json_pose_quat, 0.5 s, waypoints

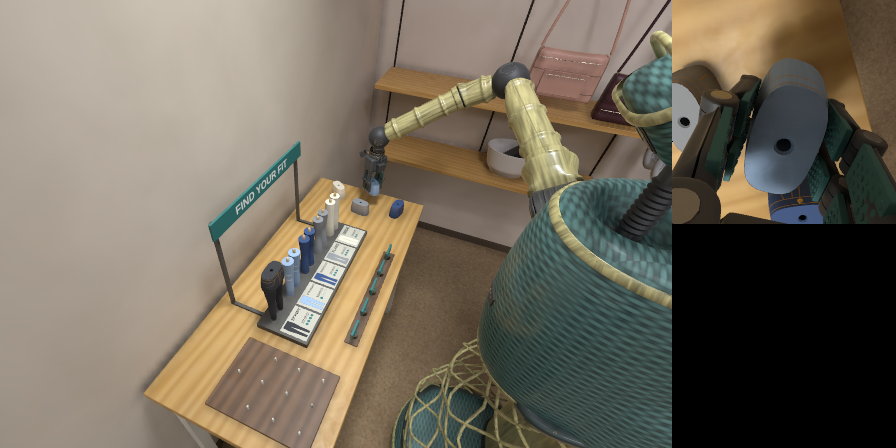R 627 -659 87, 1 0 -100, -68 -74 -1, 45. Camera 413 579 963, 21 -71 -67, -95 -32 4
{"arm": {"position": [0.627, -0.659, 0.087], "rotation": [0.003, -0.932, 0.364, -0.006], "gripper": 0.045}}

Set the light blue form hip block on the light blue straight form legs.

{"arm": {"position": [0.658, -0.498, 0.208], "rotation": [0.000, -0.869, 0.495, -0.002], "gripper": 0.025}}
